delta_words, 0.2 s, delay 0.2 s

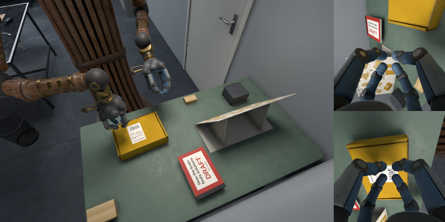R -257 698 429, 4 100 -7, 48 4 87, 24, tips 0 -22 179, 22 0 179, 0 22 179, -22 0 179. L -37 639 585, 34 63 -70, -84 54 8, 22, tips 0 21 179, 21 0 178, 0 -21 179, -21 0 179. Base. Camera 849, -2 81 58, 100 2 0

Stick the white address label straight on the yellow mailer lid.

R left 93 up 26 near 30 tipnear 3 cw 11 tipright 3 open 1i500500500m500500500r500500500 L left 1 near 1 tipaway 0 open 1t500500500i500500500m500501500r500500500 B500500500
